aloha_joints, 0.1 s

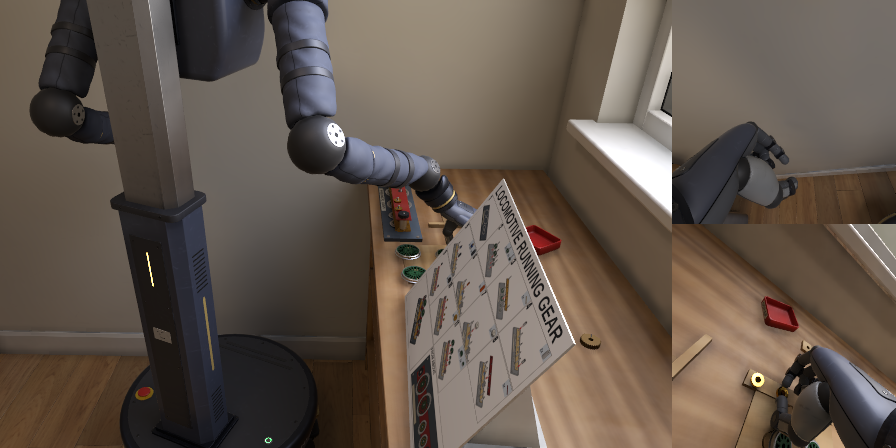R joints -43 22 26 99 -5 -48 73, 180 -578 770, 1 -5 -100, 31 -95 5, 5, tips 18 31 107, 18 59 109, 7 44 70, -10 40 62, -21 40 56. L joints -46 -8 11 114 -27 -39 50, 203 317 749, 0 0 -100, -70 -72 0, 10, tips 15 -29 124, 15 -64 126, 6 -44 74, -10 -40 66, -22 -39 59. Torso joints 823. Base. Camera -894 -719 1418, 80 34 -49, 40 -92 1
[-0.796, -0.142, 0.194, 1.987, -0.470, -0.680, 0.867, 0.10, 0.015, -0.029, 0.124, 0.015, -0.064, 0.126, 0.006, -0.044, 0.074, -0.010, -0.040, 0.066, -0.022, -0.039, 0.059, -0.758, 0.383, 0.462, 1.734, -0.095, -0.835, 1.280, 0.05, 0.018, 0.031, 0.107, 0.018, 0.059, 0.109, 0.007, 0.044, 0.070, -0.010, 0.040, 0.062, -0.021, 0.040, 0.056, 0.823, 0.000, 0.000, 0.000]

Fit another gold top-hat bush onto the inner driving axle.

[-0.796, -0.142, 0.194, 1.988, -0.471, -0.680, 0.867, 0.10, 0.015, -0.029, 0.124, 0.015, -0.064, 0.125, 0.006, -0.044, 0.074, -0.010, -0.040, 0.066, -0.021, -0.039, 0.059, -0.756, 0.383, 0.461, 1.731, -0.095, -0.834, 1.280, 0.00, 0.018, 0.034, 0.105, 0.019, 0.053, 0.106, 0.007, 0.044, 0.067, -0.010, 0.040, 0.060, -0.021, 0.040, 0.054, 0.823, 0.000, 0.000, 0.000]
